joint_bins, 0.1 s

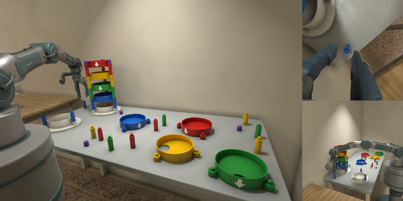R joints -30 70 37 1 73 0, 699 381 104, 0 1 -100, -50 87 1, 42. Torso joints 94. Base. Camera -180 -664 397, 86 43 -28, 43 -90 -6

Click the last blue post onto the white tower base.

128 133 121 128 130 128 120 128 128 128 128
